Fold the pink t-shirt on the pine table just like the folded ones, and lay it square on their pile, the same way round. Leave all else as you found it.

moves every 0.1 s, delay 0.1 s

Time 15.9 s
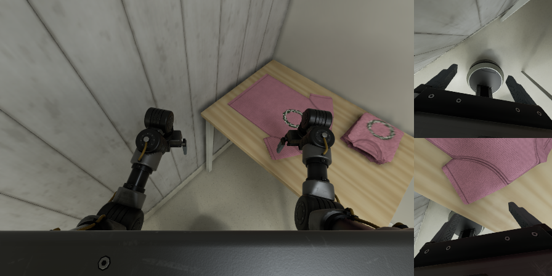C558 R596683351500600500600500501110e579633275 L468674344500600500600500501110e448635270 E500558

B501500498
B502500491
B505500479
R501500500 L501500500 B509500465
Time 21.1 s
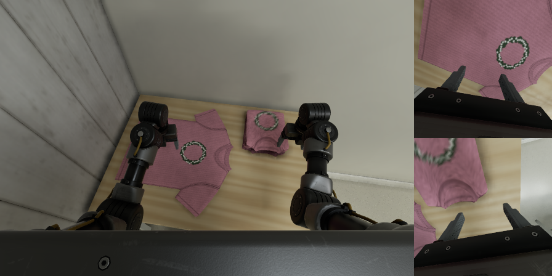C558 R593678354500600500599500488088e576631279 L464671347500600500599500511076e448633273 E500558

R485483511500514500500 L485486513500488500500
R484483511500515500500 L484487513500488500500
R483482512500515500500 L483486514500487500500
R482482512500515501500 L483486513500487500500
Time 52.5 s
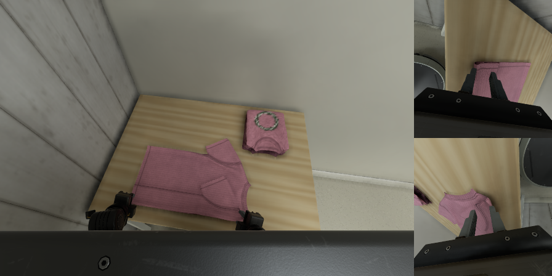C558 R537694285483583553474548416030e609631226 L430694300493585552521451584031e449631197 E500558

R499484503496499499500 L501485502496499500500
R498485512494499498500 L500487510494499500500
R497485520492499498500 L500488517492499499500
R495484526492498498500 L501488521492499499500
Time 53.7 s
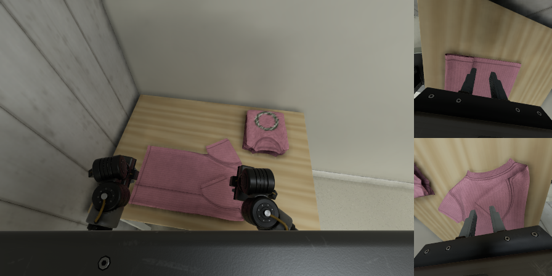C558 R532678313487596525482523404030e584639244 L433681322494596526516476596031e429640233 E500558

R496500533495500497500 L504500524494500498500
R496500532495500497500 L503501524494500498500
R496501532494499497500 L503501524495500498500
R496502532495499497500 L503501523495500499500
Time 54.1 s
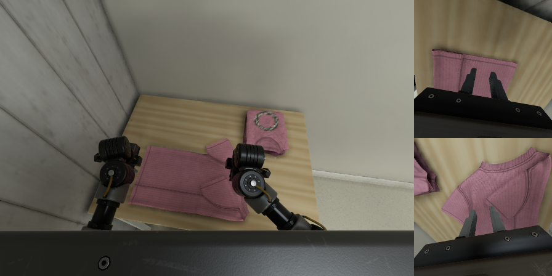C558 R530678325490598519483517403030e573639257 L434681331496598518515483597031e431639248 E500558

R496502531495500497500 L504502522495500499500
R497503529495500497500 L504503522495500499500
R498503529495500497500 L503504521495500499500
R498504528496499498500 L503504520496500499500
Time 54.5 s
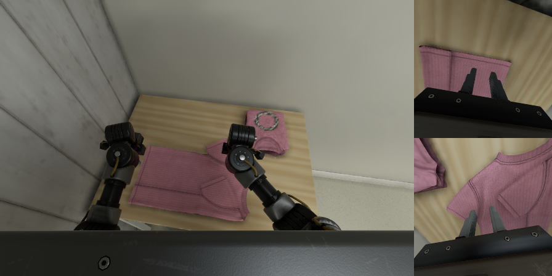C558 R528679340495599510485509402030e563635270 L435682342498600509515491598031e434637261 E500558

R498505527496500498500 L503504519496499499500
R497506525496500498500 L503505518496499499500
R498505524496500498500 L502506517496500499500
R498505520497499498500 L502505514497500499500
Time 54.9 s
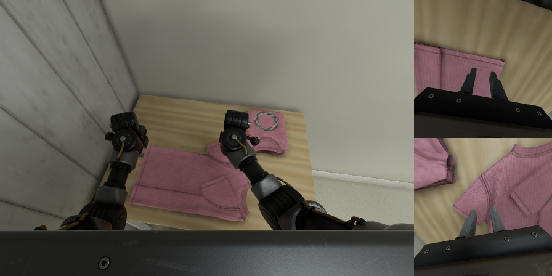C558 R528681350498600503485503401030e554629280 L436683349499600504514497599031e437634272 E500558

R499503511 L502502509
hold
R501499499
hold
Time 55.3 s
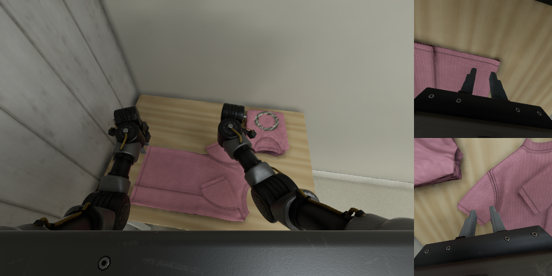C558 R527683356500600500486500401030e550625285 L437685354500600500514500599031e439632277 E500558

hold
hold
Re505504497
Re507505495
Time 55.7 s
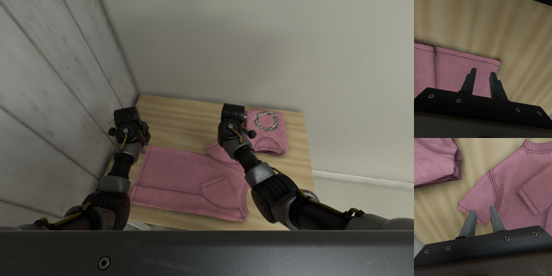C558 R527683356500600500486500401030e550625286 L437685354500600500514500599031e439632277 E500558

L500500499
Re505503496
hold
hold
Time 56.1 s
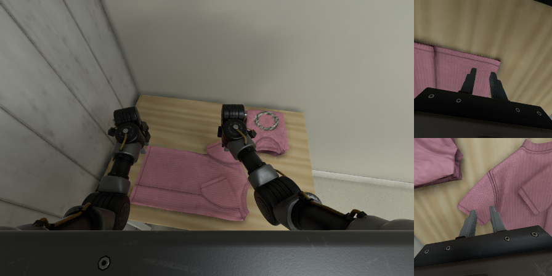C558 R527683356500600500486500401030e552627284 L437685354500600500514500599031e439632277 E500558

R499502506e502498504 L500502503
R498506512 L501504506
R498509515 L502506507
R498511516 L502507507
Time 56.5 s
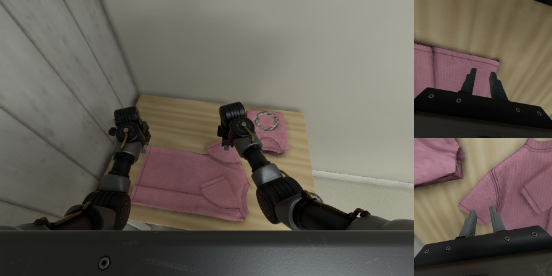C558 R527683358500600500486500401030e554626286 L437686355500600500514500599031e440631279 E500558

R498511516 L501509507
R498512514 L501510507
R498514512 L502512506
R499515511 L502513505
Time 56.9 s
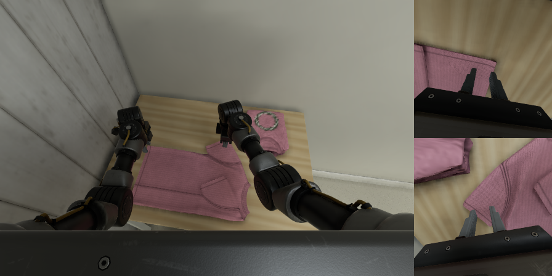C558 R526689365500600500486500401030e551621293 L438690358500600500514500599031e441630281 E500558

R499515509 L501513504
R499516507 L500514504
R499516504 L500515503
R499516504 L501516502
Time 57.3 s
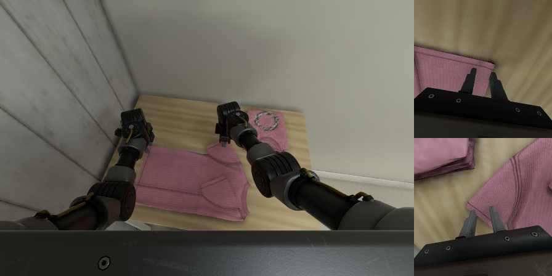C558 R525696368500600500486500401030e549616299 L438695360500600500514500599031e443628284 E500558

R500516503 L501515501
R500513501 L500514501
R500508500 L500509500
hold
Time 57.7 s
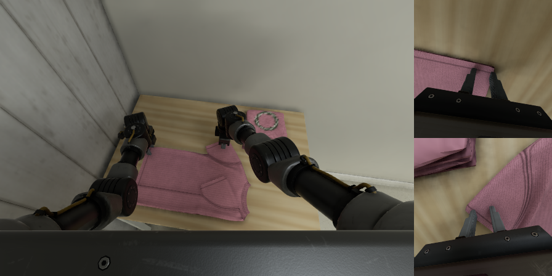C558 R525701370500600500486500401030e547608306 L438701361500600500514500599031e444627286 E500558

hold
hold
hold
R500501499500500500497 L500501500500500500497
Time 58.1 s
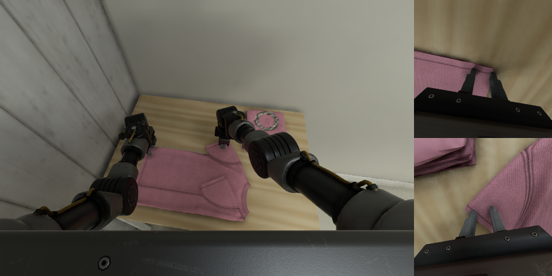C558 R525702370500600500486500401030e547607307 L438703361500600500514500599031e444627287 E500558

hold
R501501499500500500497
L500501500500500500497
R501501500499500500497
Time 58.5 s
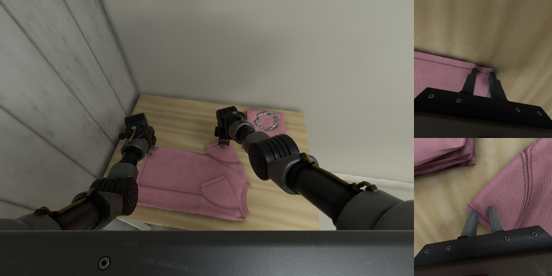C558 R525702370500600501486501401025e547608306 L438702361500600500514500599028e444627287 E500558

L500501500500500500497
R500501500500500500497
L500501500500500500497
R501501499500500500497
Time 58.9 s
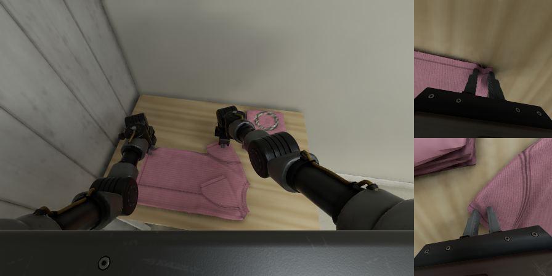C558 R525702370500600500486500401019e547607307 L438702361500600500514500599022e444627287 E500558

L499501500500500500497
R501501499500500500497
L500501500500500500497
R500501500500500499497 L500501500
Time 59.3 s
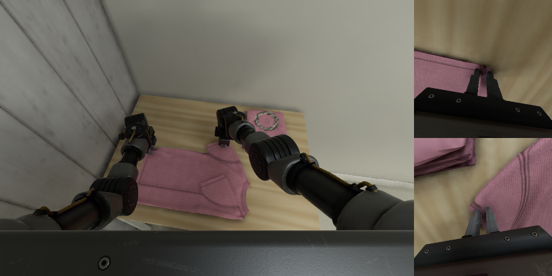C558 R525702370500600500486500401014e547608306 L438702361500600500514500599017e444627287 E500558

L500501500500500500497
R500501500499500500497
L500501500500500500497
R501501500500500500497
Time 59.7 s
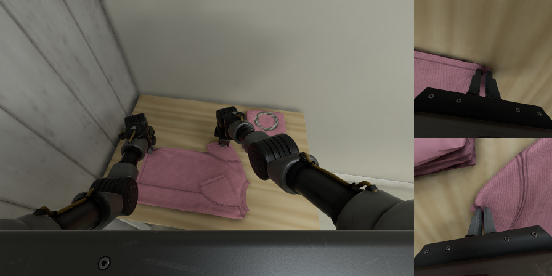C558 R525702370500600500486500401007e547607307 L438702361500600500514500599012e444627287 E500558

L500501500500500500497
hold
hold
hold
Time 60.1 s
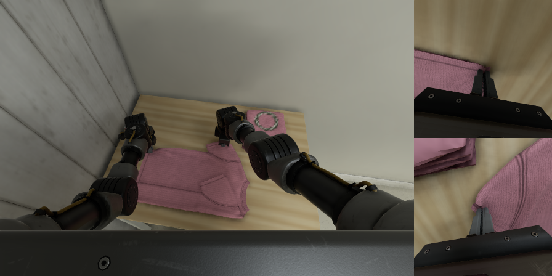C558 R525702370500600500486500401002e547607307 L438702361500600501514499599004e444627287 E500558

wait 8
R500500500
R500494499500501501500 L500498500
R500486498501501501500 L500494499501500500500
R500481496502500502500 L500492499502500500500
R499478495503500502500 L500491498503500501500
